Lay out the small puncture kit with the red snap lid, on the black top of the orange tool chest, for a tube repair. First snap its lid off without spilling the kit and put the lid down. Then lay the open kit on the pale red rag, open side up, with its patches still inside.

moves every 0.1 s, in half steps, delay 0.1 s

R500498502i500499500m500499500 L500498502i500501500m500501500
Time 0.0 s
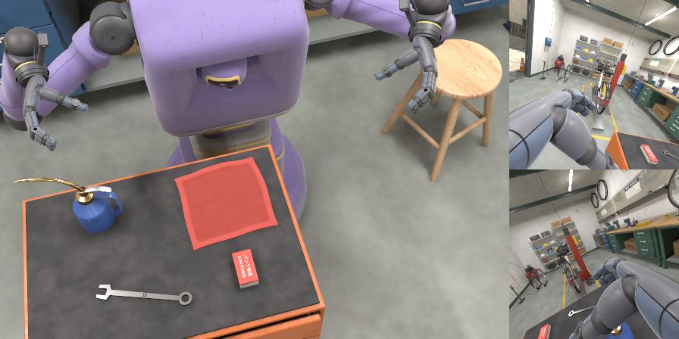C556 R399708423579546459455497411082t517489604i526592607m507592607e345758475 L563706438429553454448505585082t517511604i526408607m507408607e603745521

R507492486494502506500 L494502500498504498500
R520482461487506515500t500501500 L484506497498508494500t500499500
R525476446481508519500t500504501i500497500m500499500 L478510495498510492500t500496501i500503500m500501500
R527476446479508521500t500512503i500491501m500495501 L478510495496510492500t500488503i500509501m500505501
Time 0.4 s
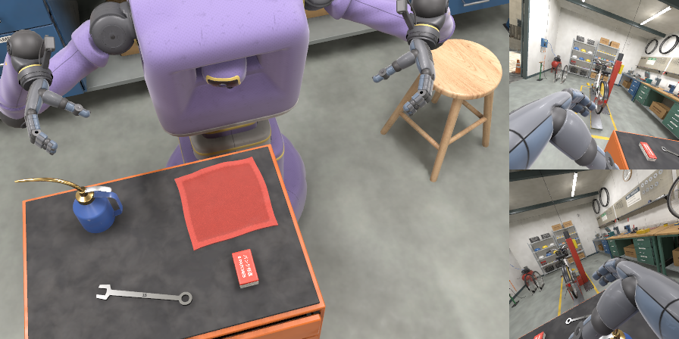C556 R402705415573549453453485413082t517491605i526591607m507591607e342751474 L560708437429555456452508587082t517509605i526409607m507409607e602746519

R527476448481506521500t500499500i500499500m500499500 L480508495496510492500t500501500i500501500m500501500
R527478448481506519500t500497500e476418499 L482508495496510492500t500503500
R521480451481508517500e491438486 L482508495496510492500
R519480455483508517500e518484457 L480510495498510492500
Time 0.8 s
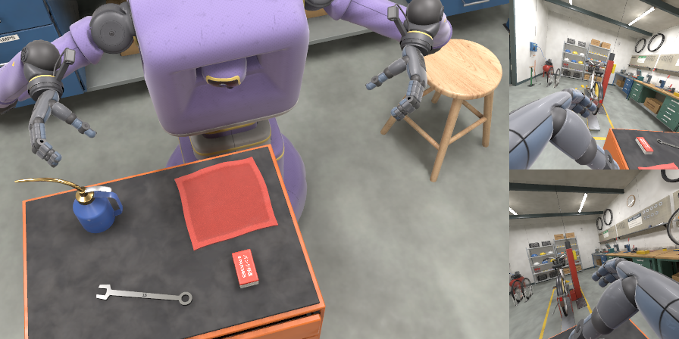C556 R408701403563552442452466419082t517492605i526589607m507589607e338735472 L556711435429558460459513590082t517508605i526411607m507411607e601748517

R521482455485506517500t500499500e542518435 L480510495498510492500t500501500
R523482455485506517500e552528431 L480510495496510492500
R529480446481506521500t500501500 L474514494495512490500t500499500
R542476423472508532500 L463520488493516484500
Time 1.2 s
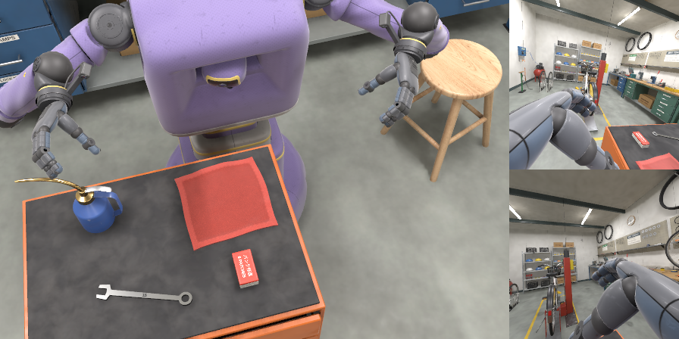C556 R413698391552552433455450426082t517491605i526589607m507589607e348739458 L551714434430562464468518593082t517509605i526411607m507411607e600749515

R555480417468504540500i500499500m500499500 L455522487491520481500i500501500m500501500
R562498430471494544500 L451522487491522481500
R562516456475482544500t500501501i500498500m500498500 L453520487489522479500t500499501i500502500m500502500
R559534484483472543500 L453520489489520477500
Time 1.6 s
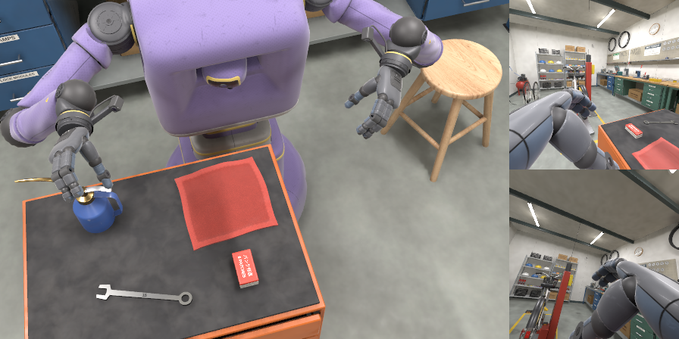C556 R425697376539551423478424439081t517492605i526588607m507588607e358740448 L541719430435570470487528595081t517508605i526412607m507412607e597751509

R558548501488468543500t500502501i500498500m500498500 L455520491489518477500t500498501i500502500m500502500
R557552509490466543500 L457518490487516477500
R559554511492464543500t500504501i500498500 L459516488487514477500t500496501i500502500
R559552511494464542500t500512502i500492501m500496501 L459514490485514477500t500488502i500508501m500504501
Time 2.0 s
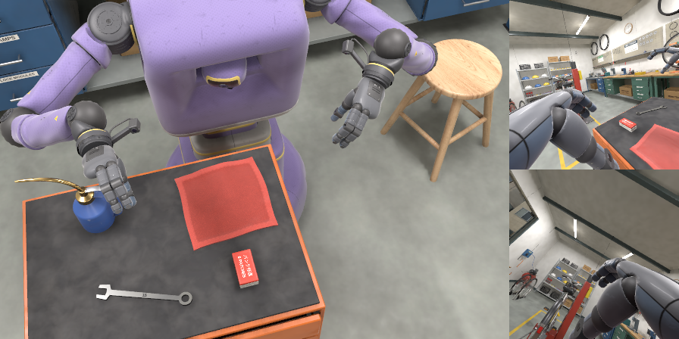C556 R438709376540558429520419445077t517494606i526587607m507587607e357740449 L532724427445578471504538593077t517506606i526413607m507413607e593752503

R559552511494464542500t500503500i500497500m500498500 L459514492485514475500t500497500i500503500m500502500
R559552511492464543500t500515501i500487500m500494500 L461516492485512475500t500485501i500512500m500506500
R559552513492464543500t500497500i500499500m500500499 L461516492485512475500t500503500i500501500m500500499
R559552513493464545500t500494499i500503500m500503500 L461518492485510475500t500506499i500498500m500498500
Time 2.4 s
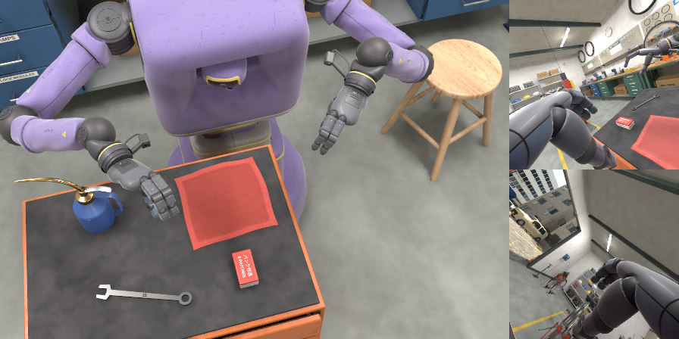C556 R451722379538568437558429459059t517505607i526580607m507580607e359736447 L524728425457584466521546586059t517495607i526420607m507420607e590753498

R559552511493464545500i500504500m500504500 L459518492485510475500
R561552510492464543500e536468470 L459520490485510475500
R561552512492464543500 L459520490485508475500
R561552512493464545500 L461520492485508477500
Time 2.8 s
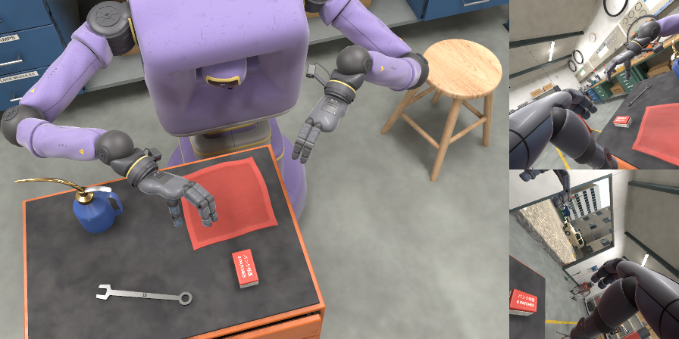C556 R464734381531576443586451482071t517497606i526584607m507584607e366729441 L515733422471586459536550579071t517503606i526416607m507416607e586753493

R561554512493464545500 L464520494485508479500
R561552512492464543500 L468520494487506479500
R557550513494466540500 L472518494489504481500
R551544511494470536500 L476514495489504485500
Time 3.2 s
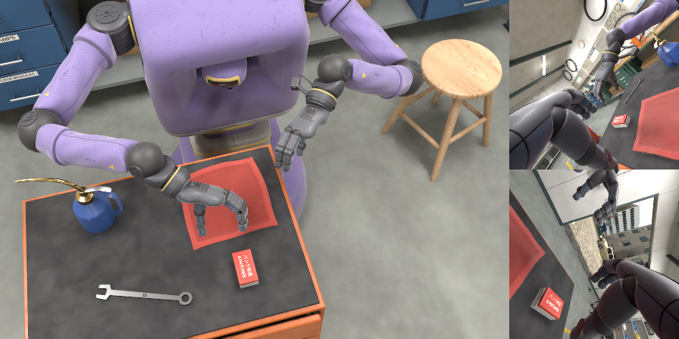C556 R477746383521582446598481509072t517496606i526584607m507584607e380726434 L509738420483585451548551572072t517504606i526416607m507416607e582755489

R543536510494474530500 L480512497491502488500
R533526508495480522500 L482510499493502490500
R520518507497488514500 L488506501496502492500
L494500500
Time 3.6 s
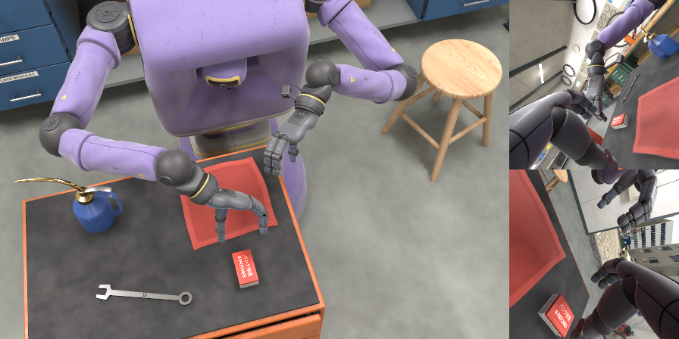C556 R484753384514583446597499524072t517496606i526584607m507584607e390725431 L505741419488584447553550568072t517504606i526416607m507416607e579756487

R500498502500500502500 L498498502
hold
L500498502
R500498504
hold
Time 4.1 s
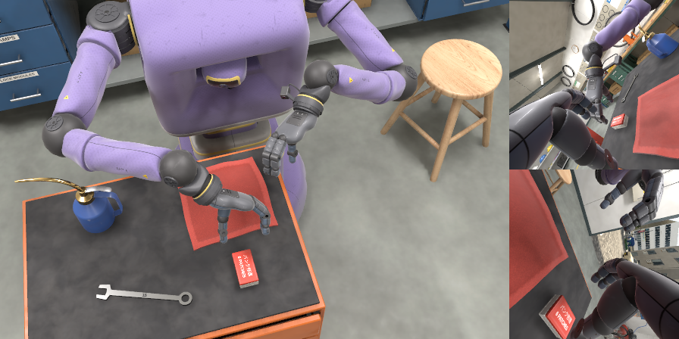C556 R484753384514583446597500524072t517496606i526584607m507584607e390725431 L505741419489584447553550568072t517504606i526416607m507416607e579756487

L498496504
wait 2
L500496502
hold
R500498500
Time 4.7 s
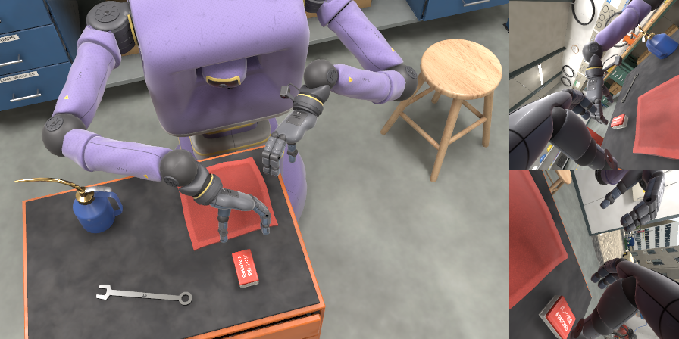C556 R484753384514583446597500524072t517496606i526584607m507584607e390725431 L505740419489584447553550568072t517504606i526416607m507416607e579755487

R498510494506500502500
R497524488516500503500
R497536482522500505500
R495542478524502507500
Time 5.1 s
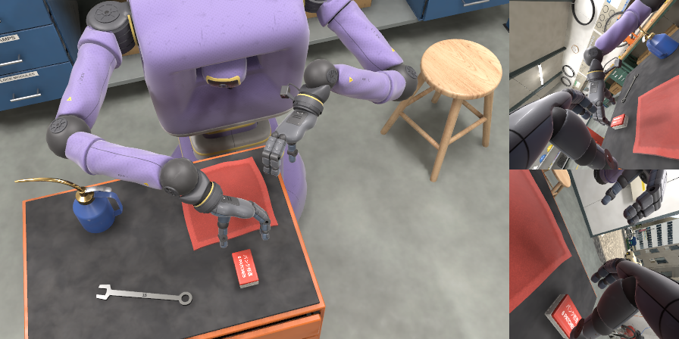C556 R484758382512588455597500524072t517496606i526584607m507584607e394727430 L505740419489584447553550568072t517504606i526416607m507416607e579755487

R497544480520502507500
R499546484514500503500
R499542488506500502500
R500532492
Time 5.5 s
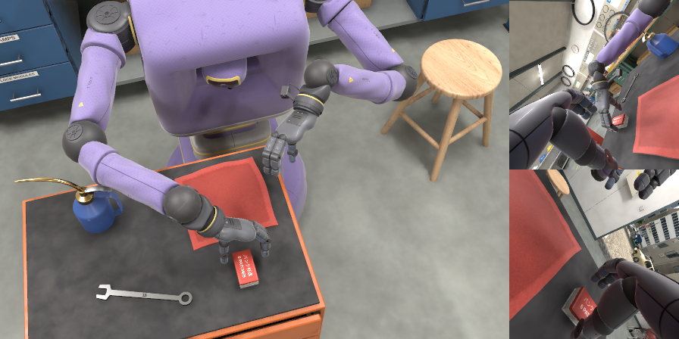C556 R483769378509593465597500524072t517496606i526584607m507584607e400732430 L505740419489584447553550568072t517504606i526416607m507416607e579755487

R500516498
hold
hold
hold
hold
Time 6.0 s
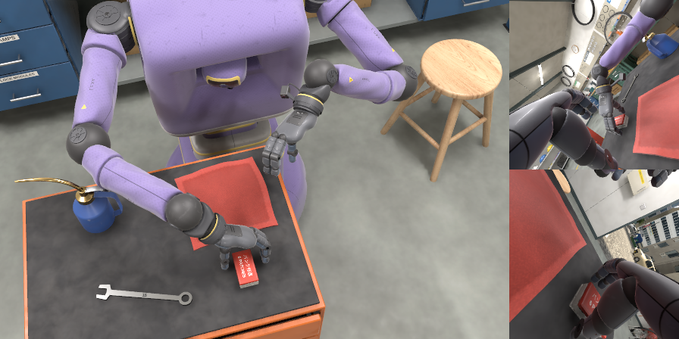C556 R483771377508593465597500524072t517496606i526584607m507584607e401733430 L505740419489584447553550568072t517504606i526416607m507416607e579755487

hold
R498494504
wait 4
R500500504
R500504504
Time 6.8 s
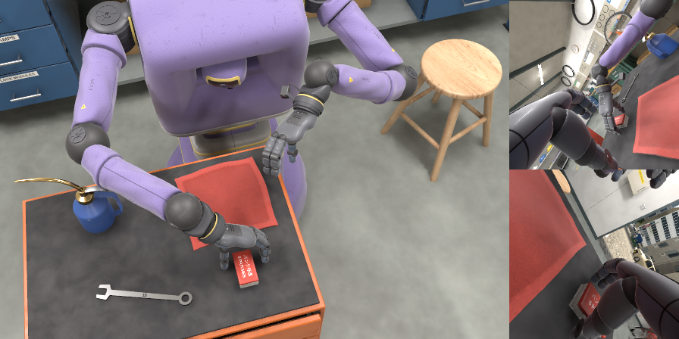C556 R483771377508593465597500524072t517496606i526584607m507584607e400733430 L505740419489584447553550568072t517504606i526416607m507416607e579755487

R500506502
R500504502
R498504502
R498496502
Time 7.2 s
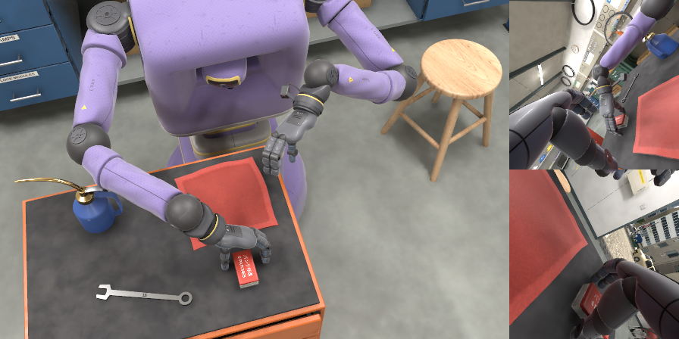C556 R483772377509593465597500524072t517496606i526584607m507584607e400734430 L505740419489584447553550568072t517504606i526416607m507416607e579755487

hold
hold
hold
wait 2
R500490504
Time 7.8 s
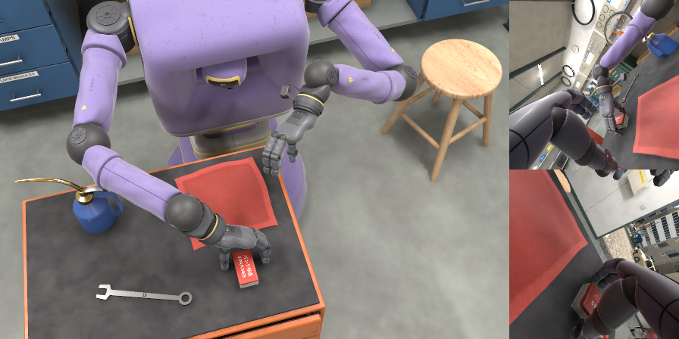C556 R483772377508593465597500524072t517496606i526584607m507584607e401733430 L505740419489584447553550568072t517504606i526416607m507416607e579755487

R500482504
R498484502
Rt500504500i500496500m500496500
hold
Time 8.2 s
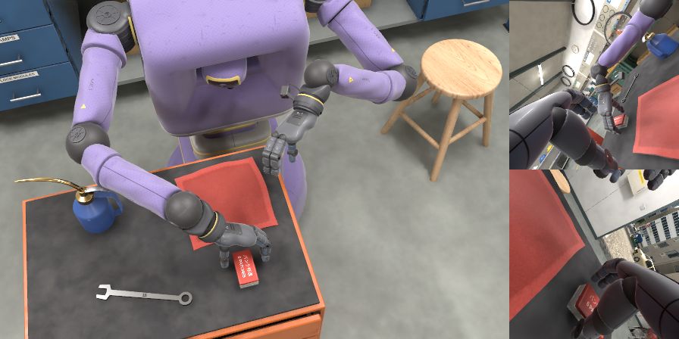C556 R483770377508593465597500524070t517497606i526583607m507583607e400732430 L505740419489584447553550568072t517504606i526416607m507416607e579755487

Ri500496500m500496500
Rt500503500i500496500m500496500
Rt500503500i500496500m500496500
Rt500503500i500496500m500496500
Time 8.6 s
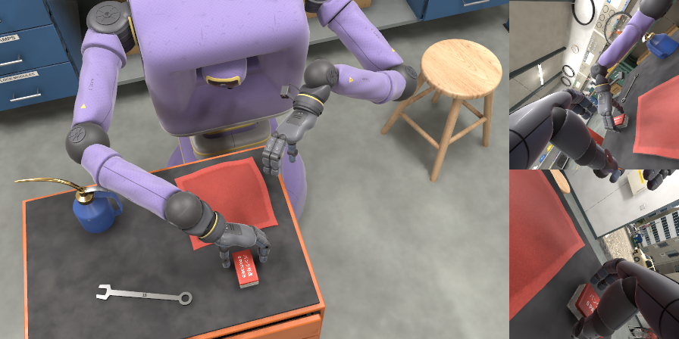C556 R483770377508593465597500524060t517502606i526578607m507578607e400732430 L505740419489584447553550568072t517504606i526416607m507416607e579755487

Rt500503500i500496500m500496500
Rt500503500i500495500m500495500
Rt500503500i500495500m500495500
Rt499503500i500495500m500495500
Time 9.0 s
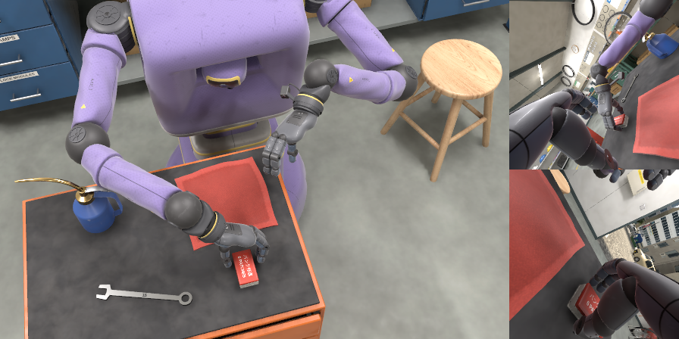C556 R483770377508593465597500524052t517505606i526572607m507572607e400733430 L505740419489584447553550568072t517504606i526416607m507416607e579755487

Rt499503500i500495500m500495500
Rt500503500i500495500m500495500
Rt500503500i500495500m500495500
Rt500503500i500494500m500494500
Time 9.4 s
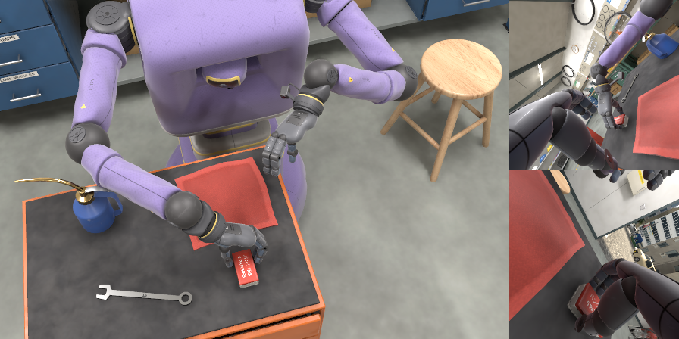C556 R483770377508593465597500524042t517508606i526566607m507566607e400733430 L505740419489584447553550568072t517504606i526416607m507416607e579755487

Rt500504500i500494500m500494500
Rt500499500i500497500m500499500
Rt500506499i500496498m500498499
Rt501514498i500492497m500496498
Rt501520497i500489496m500494498
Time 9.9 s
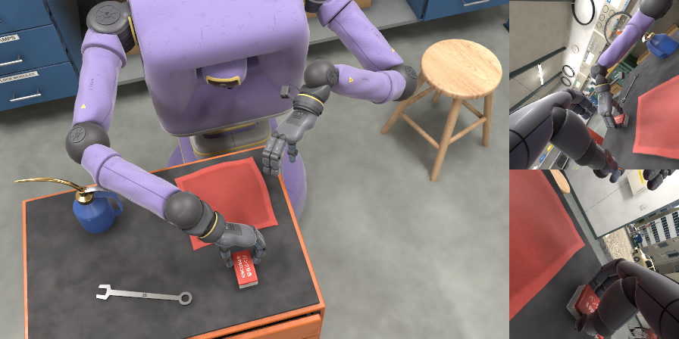C556 R483770377508593465597500524038t517509606i526563607m507563607e400733430 L505740419489584447553550568072t517504606i526416607m507416607e579755487

Rt501518498
Rt501519497i500486496m500492498
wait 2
R495476522500498500500
R488454543500496500500
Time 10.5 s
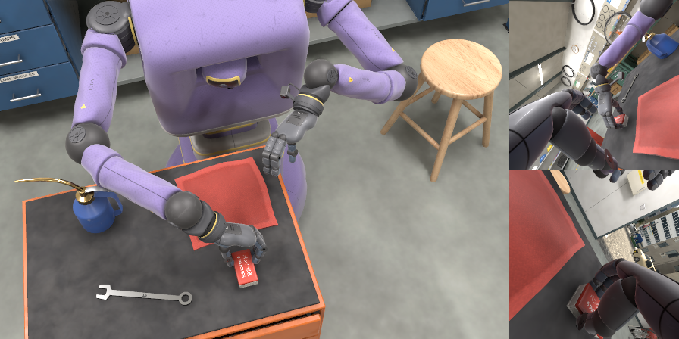C556 R483768379509593465597500524036t517510605i526562606m507562606e399732430 L505741419489584447553550568072t517504606i526416607m507416607e579756487

R478442561500490500500
R466444574500486500500 L498498502m500499500
R457454581500484500500e433486514 L488504497508504498500t500493501i500505500m500502500
R451464585500482500500e433488516 L477510491516510497500t500499500i500499500m500499500
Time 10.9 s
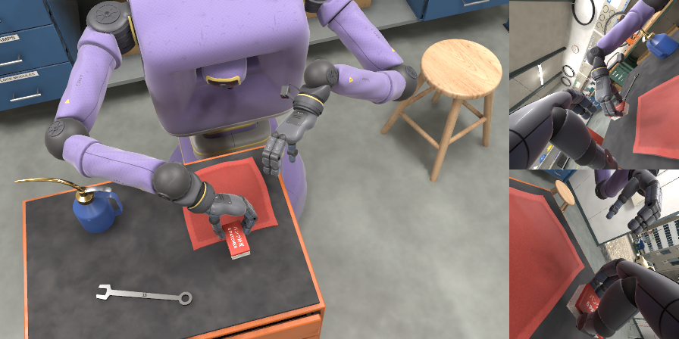C556 R476757394512593466594500533036t517510605i526562606m507562606e386728432 L504741418489585449554549569070t517503606i526417607m507417607e579755486

R455474589502482500500e439494520 L467512488522514495500t500487501i500509500m500504500
R463482592502482500500e449500519 L463516486526516494500t500502500i500499500m500499500
R475488590500482500500e461502516 L459518484528516494500t500492501i500508500m500504500
R487496579500484500500e475504512 L459520484528516492500t500505499i500499500m500499500
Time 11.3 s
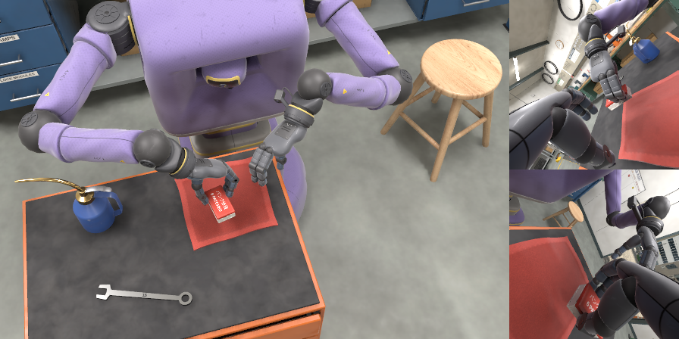C556 R468754413516593468589500545036t517510605i526562606m507562606e374727436 L496745416487594467564533570062t517498607i526420607m507420607e572751478

R494498568502484500500e486502507 L459520484528518492500
R495498558502484500500 L459520484528518494500t500504498
R497496546500484500500 L459520484528516494500t500497500i500505499m500503499
R498496534500488500500 L461518486526516494500t500500499i500501499m500501499
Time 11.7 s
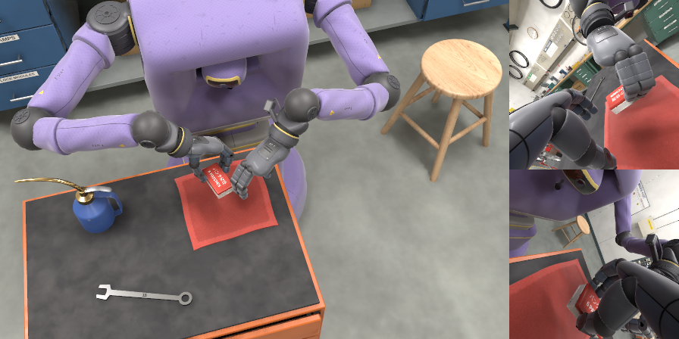C556 R467753425520593470583500556036t517510605i526562606m507562606e371728438 L488750412490599489574515566063t517499606i526420607m507420607e562746470

R499498520500492500500 L465516490522514495500t500489501i500508500m500504500
L469514490520512495500t500501500i500498500m500498500
L477510491516510497500i500498500m500498500
L484508495512508497500
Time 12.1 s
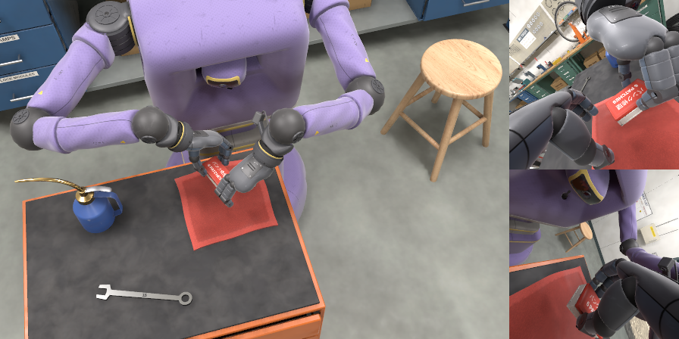C556 R467754428521593471581500558036t517510605i526562606m507562606e371728438 L481754410493600506580502560060t517497606i526421607m507421607e553743465

L492504498
hold
hold
hold
hold
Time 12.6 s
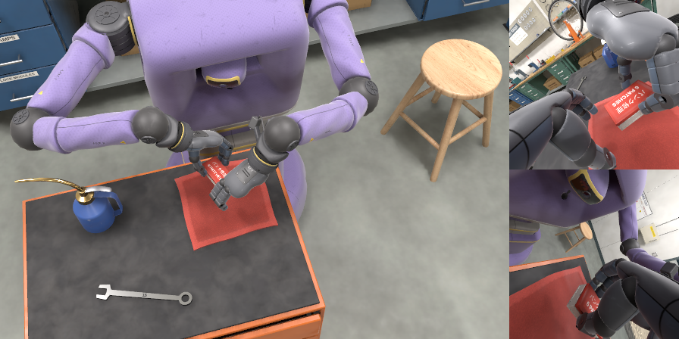C556 R467754428521593471581500558036t517510605i526562606m507562606e371728438 L480755409494599508581500558063t517499606i526420606m507420606e551742465

hold
R502498502 L502496504
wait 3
L487498521
L472498538502502502500
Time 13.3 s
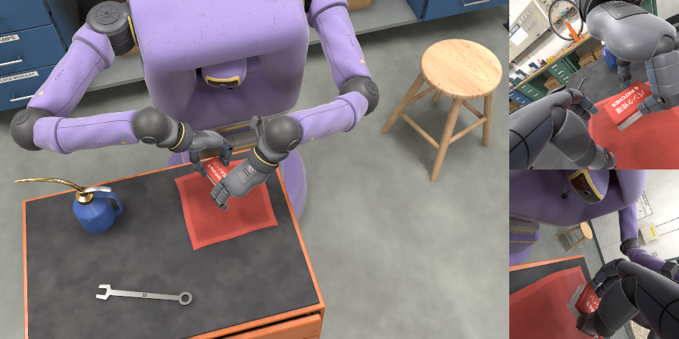C556 R467754427521593471581500558036t517510605i526562606m507562606e371728438 L480754410494599508581500558063t517499606i526420606m507420606e551742465

L467498544
L470498542
L478498535
L484498527
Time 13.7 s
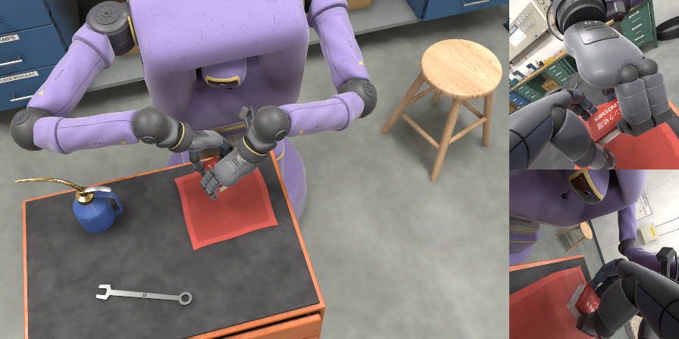C556 R467754427521593471581500558036t517510605i526562606m507562606e371728438 L473755418493599509582500558063t517499606i526420606m507420606e550745465

L491498515
hold
hold
Lt500497499i500505500m500505500
hold
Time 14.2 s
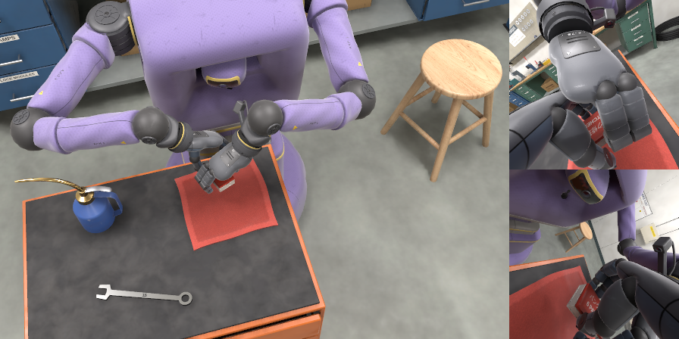C556 R467754427521593471581500558036t517510605i526562606m507562606e371728438 L471755421493599509582500558063t517499606i526420606m507420606e549745465

Lt500496500i500505500m500505500
Lt500494500i500505500m500505500
Li500505500m500505500
Lt500495500i500505500m500505500
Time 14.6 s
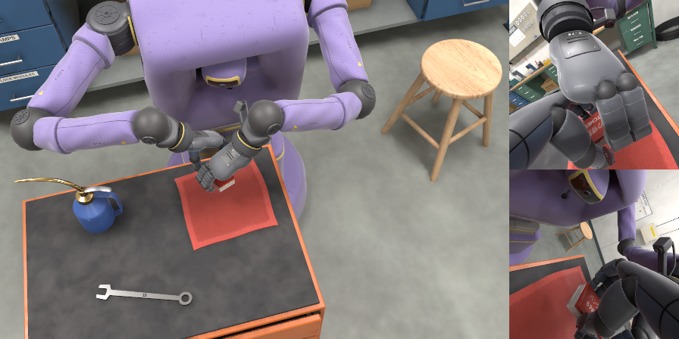C556 R467754427521593471581500558036t517510605i526562606m507562606e371728438 L471755421493599509582500558050t517493606i526427606m507427606e549745465

Rt500519497 Lt500495500i500505500m500505500
Li500505500m500505500
Lt500496500i500505500m500505500
Lt499496500i500501500m500505500
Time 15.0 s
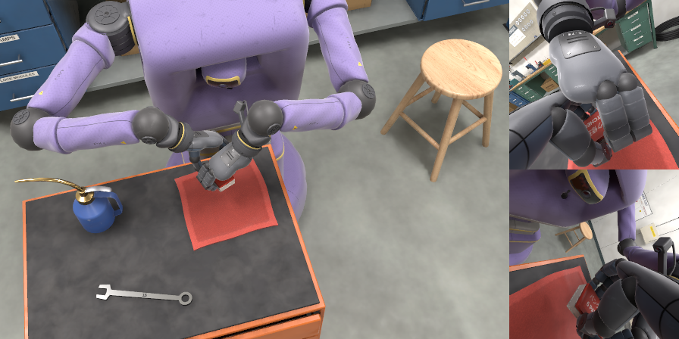C556 R467754428521593471581500558036t516510605i526562606m507562606e371728438 L471755421493599509582500558040t517488606i526433607m507433607e549745465

Lt499496500i500499500m500499500
Lt500492499i500506498m500503499
Lt502475494i500519494m500511497
Lt504461485i500530488m500518495
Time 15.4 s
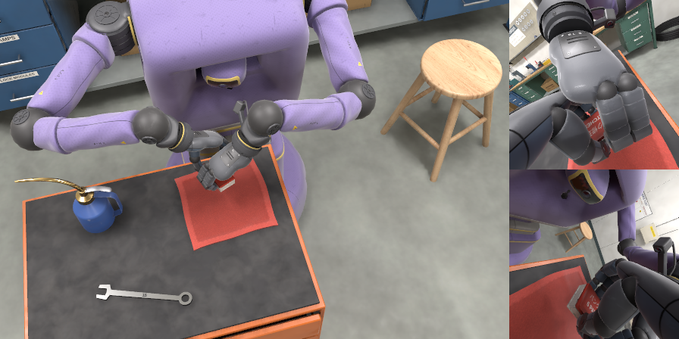C556 R467754428521593471581500558036t516510605i526562606m507562606e371728438 L471755421493599509582500558035t517485605i526434606m507434606e549745465

Lt505457481i500532486m500518495
Lt505456480i500532485m500519494
Li500532485m500519494
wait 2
R500494506t502529493i500480493m500488497
R498490508t504541487i500472488m500484495
R495486510t504542486i500472487m500484495
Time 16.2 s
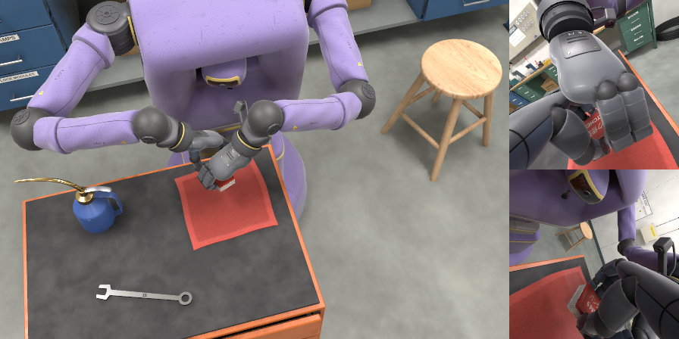C556 R467753428521593471581500558036t516511605i526562607m507562607e371728438 L471755421493599510582500558033t517484606i526435606m507435606e549745465

R493484512t504543484i500471486m500483494 L502498502
R493484514
R495482514
R493480516 L508504498500500498500
